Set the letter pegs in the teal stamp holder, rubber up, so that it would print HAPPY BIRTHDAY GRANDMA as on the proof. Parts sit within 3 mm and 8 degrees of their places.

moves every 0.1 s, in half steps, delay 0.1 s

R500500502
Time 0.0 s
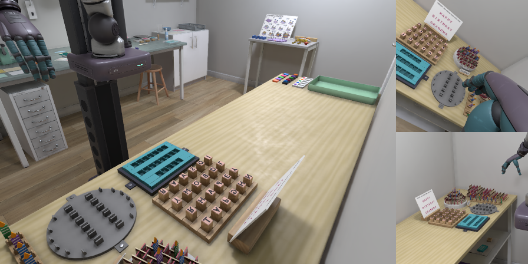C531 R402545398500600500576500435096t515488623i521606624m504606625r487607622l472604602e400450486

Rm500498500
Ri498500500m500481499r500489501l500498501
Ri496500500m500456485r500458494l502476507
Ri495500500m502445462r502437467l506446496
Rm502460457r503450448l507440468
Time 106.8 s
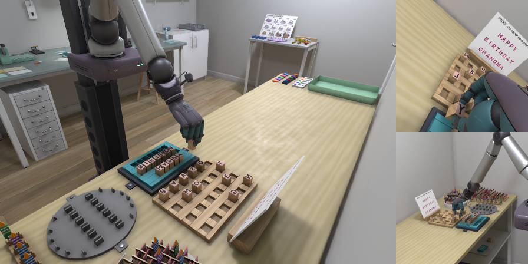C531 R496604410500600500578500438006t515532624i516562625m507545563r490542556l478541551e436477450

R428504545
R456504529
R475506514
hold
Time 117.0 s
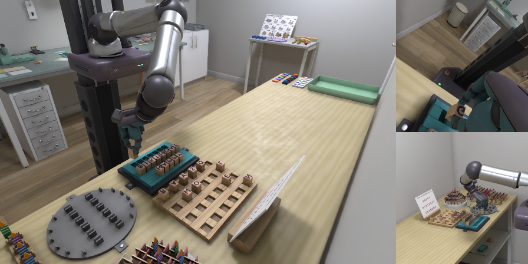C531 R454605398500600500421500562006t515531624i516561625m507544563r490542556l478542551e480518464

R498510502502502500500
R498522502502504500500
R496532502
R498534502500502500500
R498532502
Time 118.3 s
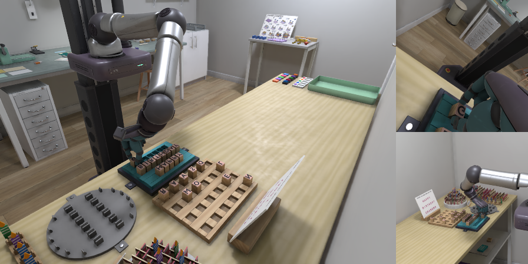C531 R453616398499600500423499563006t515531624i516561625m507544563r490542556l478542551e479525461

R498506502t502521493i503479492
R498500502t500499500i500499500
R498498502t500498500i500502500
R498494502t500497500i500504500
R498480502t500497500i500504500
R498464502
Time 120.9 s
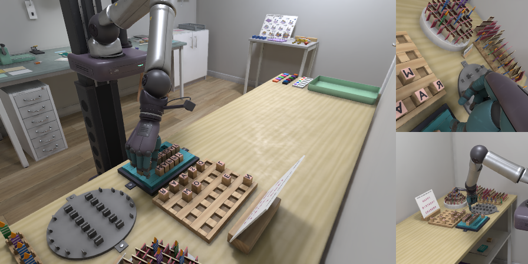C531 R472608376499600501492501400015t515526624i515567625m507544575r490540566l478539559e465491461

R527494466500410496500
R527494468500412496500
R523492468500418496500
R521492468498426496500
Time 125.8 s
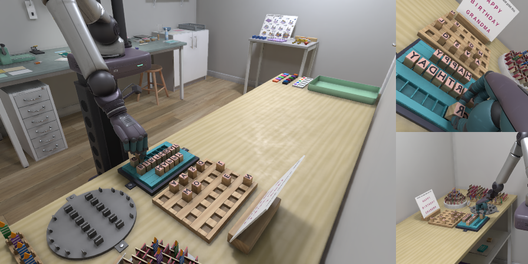C531 R456613401500600500578500438007t515532624i516561625m507545563r490542556l478542551e397483438

R500524502
R498524502
R498518502
R498512502
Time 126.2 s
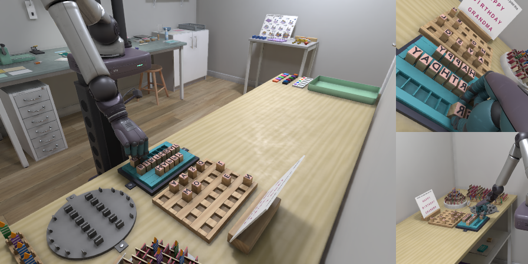C531 R457616401500600499578499438007t515531624i516561625m507545563r490542556l478542551e398486436

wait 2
R498506502t502521493i503480492
R498500502t500501500i500499500
R498498502t500498500i500502500
R496494502t500496500i500504500
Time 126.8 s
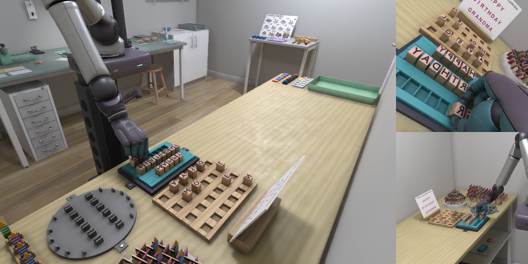C531 R457616402500600499578499438008t515531624i515562625m507545563r490542556l478542551e398486436

R496484502
R498470502
R506462496
R517460487t500499500m500499505r500498503l500499501
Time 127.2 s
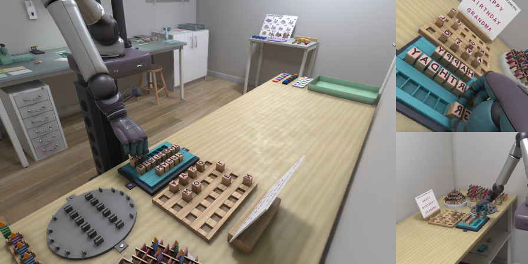C531 R456614401500600499578499438013t515527624i515566625m507545563r490542556l478542551e397484437

R537472469i500501500m500498507r500498506l501498505
R556486450m499498508r500500505l500498504
R578496428m499500505r500500503l501498506
R591498415m499501503r500500502
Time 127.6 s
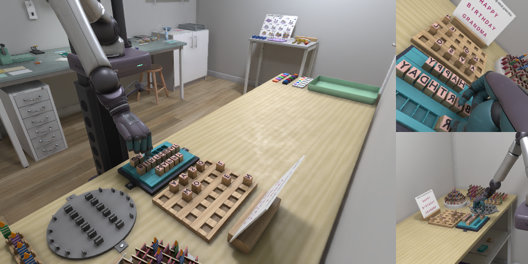C531 R462609397500600499578499438013t515526624i515567625m507543570r490540561l478540555e400482438

R597498409500500500500t500500501m500500502r500500502l501500504
R595500413m500500502r500500502l500500502
R580506428500500500500r500500502
R562514445r500500502
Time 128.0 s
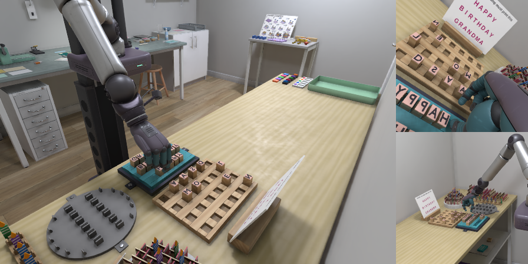C531 R478609381500600500578500438014t515526625i515567625m506543573r490541564l479539559e410490433

R539526465
R519534481
R506534494
R500526500
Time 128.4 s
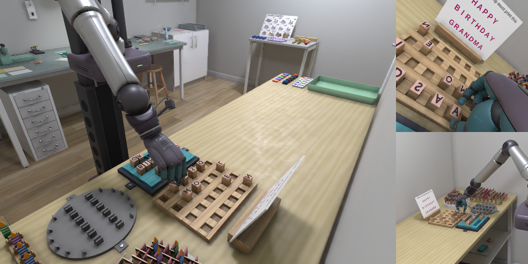C531 R487614373500600500578500438014t515526625i515567625m506543574r490541566l479539560e416500428

R500516502
R500506502
hold
hold
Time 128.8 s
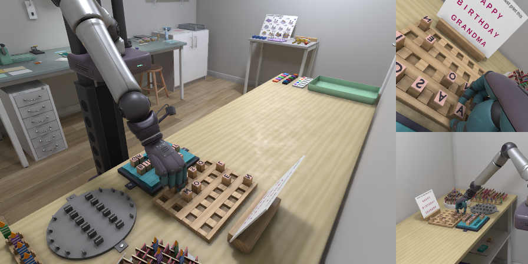C531 R487617373500600500578500438014t515526625i515567625m506543574r490541566l479539560e417502428

Rt500506500i500496500
hold
Rt500506500i500496500
Rt500502500i499499500
Rt502516495i502485495m500500499r500500499l500500499
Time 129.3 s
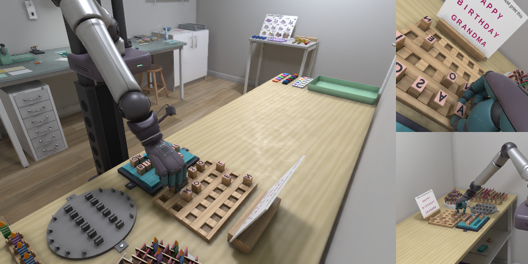C531 R487617373500600500578500438008t515531625i515565626m506543574r490541566l479539560e417502428

Rt503530487i505470487m500500497r500500497l501500497
R498496502t505540479i508462479
R500486502t505538480m500500497r500500497l501501497
R500470502i507461479m500500497r500500497l501500497
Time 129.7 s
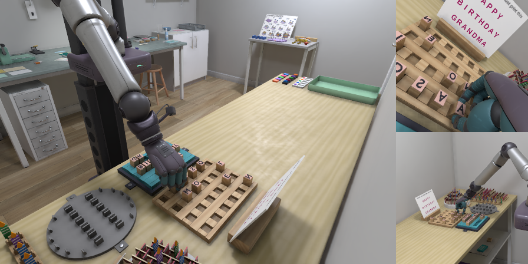C531 R487617373500600500578500438005t515534624i517564625m506543571r491541563l479539557e417501428

R500452502m500500497l500500498
R496440504m500500497r499500497l500500498
R487442515
R474452530m500500497r500501497l500501498
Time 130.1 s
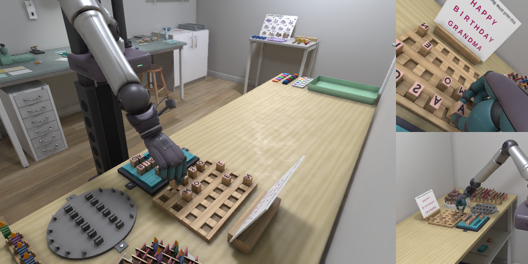C531 R487610373500600500578500438004t515534624i515564625m506543568r490540560l479539554e416497430

R458470553
R442484574
R427496589m500501498r499501499l500501499
R420498596
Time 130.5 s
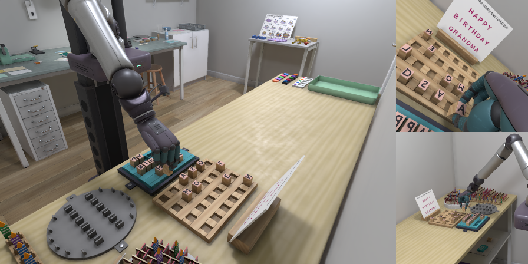C531 R481604380500600500578500438004t515534624i515564625m506543565r490541557l479540552e411488435

R418500598
R422500596m500501499r500501499l500501499
R435502583
R449504564
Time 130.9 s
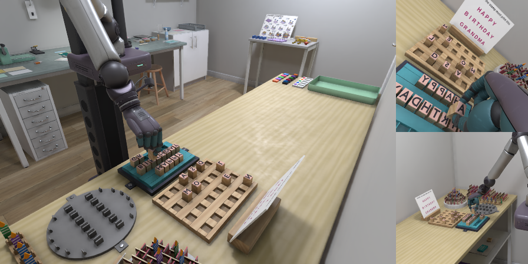C531 R465604399500600499578500438005t515534624i515564625m506545563r490542556l478542551e402477442

R469506540
R482506521
hold
hold
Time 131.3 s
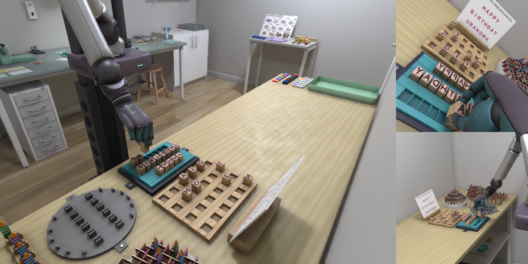C531 R460605406500600500578500438005t515534624i515564625m506545563r490543556l478542551e400476444

hold
hold
R498510504500500498500
R498522506
R498532506498502498500e516520481
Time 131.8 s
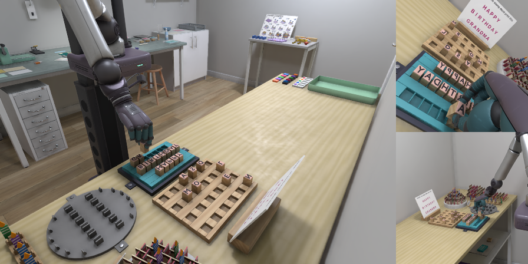C531 R460605406500600500578500438005t515534624i515564625m506545563r490543556l478542551e400476443

R498534504e522520480
R498532504e518520481
R498528502e511520483
R498524502e509520485
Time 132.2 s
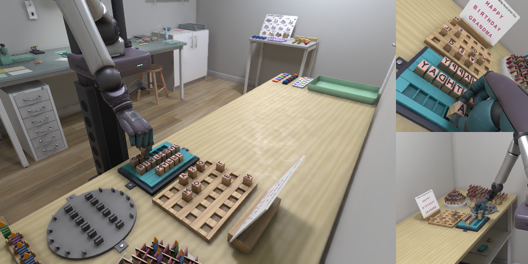C531 R460612407501600499578499437005t515534624i515564625m506545563r490543556l478542551e403481439

R500522502e509518487
R500524502e509520487
R498524502e509520487
R498518502e507514489
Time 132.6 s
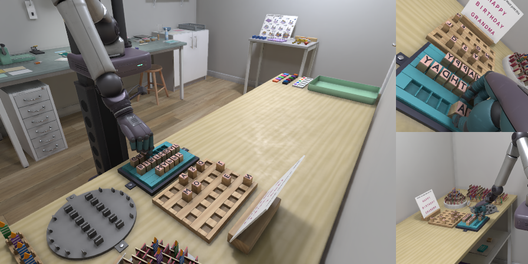C531 R460616407501600499578498437005t515534624i515564625m506545563r490543556l478542551e404484437

Re505510492
hold
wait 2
R498506502502500500500t504529487i506469486
R498500502t501510497i502489497
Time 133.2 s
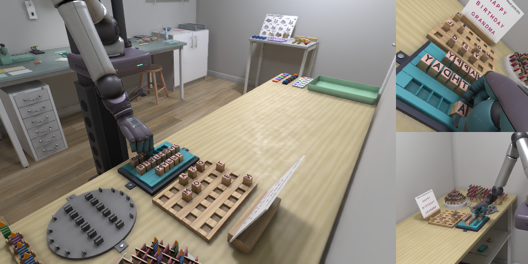C531 R460616407502600498578498437005t515534624i515564625m506545563r490543556l478542551e404484437

R498498502t500499500i500501500
R498496504t500497500i500503500
R496484504t500497500i500504500
R498470502
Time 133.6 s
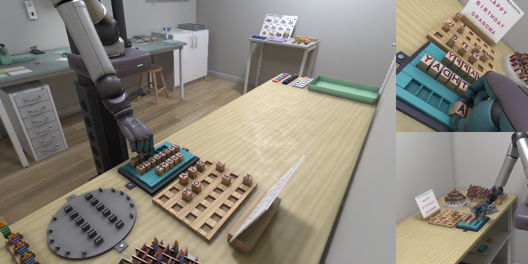C531 R460616407501600499578498437010t514531624i515567625m506545563r490543556l478542551e404483437

R506460498
R520460496t500496500i500499500m500499502r500499501l500499501
R545472489i500498500m500499505r500497503
R570484481m500500506r500498506l501498505
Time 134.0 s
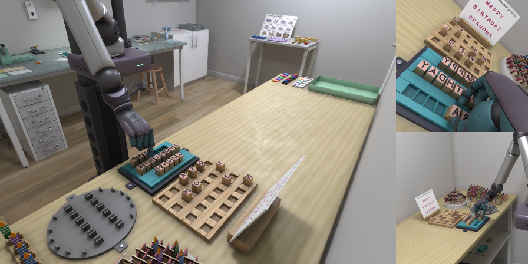C531 R462610406501600499578499437013t514528624i515568625m506545564r490542557l478541551e405479441

R594494473m500499504l501499503
R611498467m500498505r500500503l501499505
R621498465m500499504r500500502l500499504
R623498463m500499503r500500502l500499504
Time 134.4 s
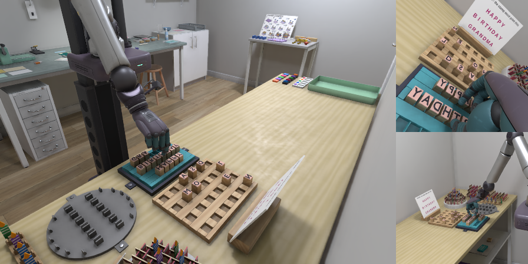C531 R478609401501600500578499437013t514526624i515567625m506543570r490540562l479540556e419481440

R623498463m500500502r500500502l500500502
R623498463500500502500m500501502r500500502
R623498463r500500502
R623498463
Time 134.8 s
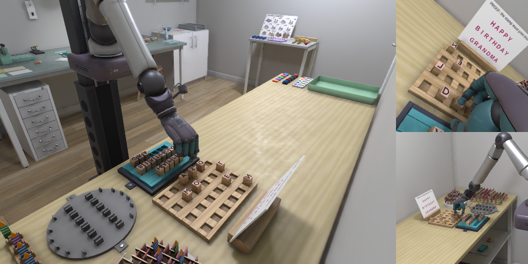C531 R500609394500600500578500437013t514526624i515567625m507543573r490540565l478539559e436487441

R623498465
R623498465
R619498465
R615500465500498500500
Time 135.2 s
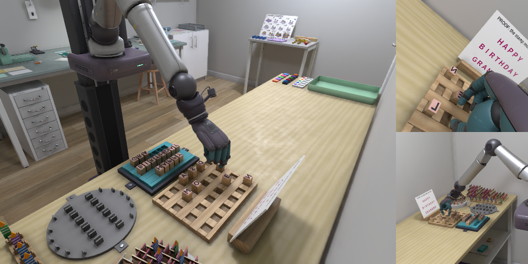C531 R519609388500600500578500437014t514526624i515567625m507543574r490540566l478539559e448494443

R597506471
R574514478
R545526485
R523532492
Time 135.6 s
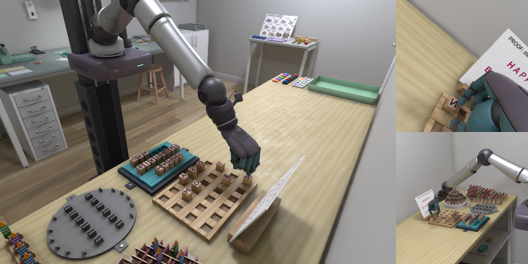C531 R537610383499600501578501438014t514526624i515567625m507543574r490540566l478539559e458507443

R506534496
R500526500
R498516500
hold
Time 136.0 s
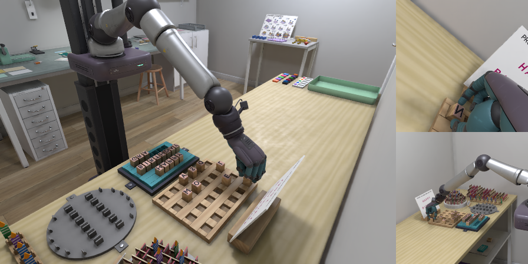C531 R540616381500600501578501438014t514526624i515567625m507543574r490540566l478539559e461514443

hold
R498498502
hold
Rt501504500i500496500
hold
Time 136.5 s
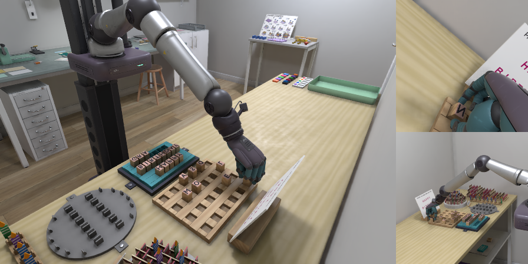C531 R540617381500600500578500438013t515527624i515566625m507543574r490540566l478539559e461515443

Ri500495500
Rt500501500i500497500
Rt501513496i502486495m500500499r500500499l501500499
Rt503528489i505472488m500500497r500500497l501500497
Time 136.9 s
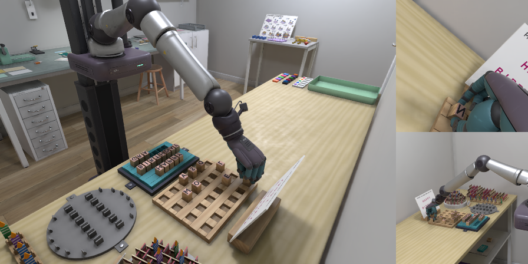C531 R540617381500600500578500438009t515529624i515563626m507543574r490540566l478539559e461515443

R498496500t505539481i508464480
R498486500i507465480m500500497r500500497l501500497
R498470500t505538481i508464480m500500497r500500497
R498452502m500500497l500500498
